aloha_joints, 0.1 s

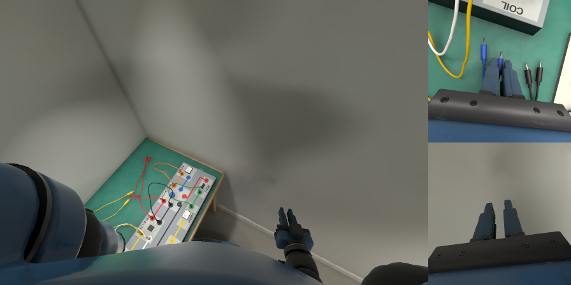R joints 0 -62 144 0 -21 0, 283 -215 274, 87 0 -49, 0 100 0, 18. L joints 88 12 67 -5 -113 -10, 72 510 39, -10 -55 -83, -98 19 0, 10. Torso joints 824. Base. Camera 101 12 919, 57 9 -82, 16 -99 0
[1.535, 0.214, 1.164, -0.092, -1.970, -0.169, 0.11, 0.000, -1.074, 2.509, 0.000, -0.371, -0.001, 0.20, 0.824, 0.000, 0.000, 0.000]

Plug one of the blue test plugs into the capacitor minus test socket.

[1.555, 0.169, 1.354, -0.071, -1.976, -0.236, 0.00, 0.010, -1.075, 2.508, 0.022, -0.371, -0.025, 0.20, 0.824, 0.000, 0.000, 0.000]
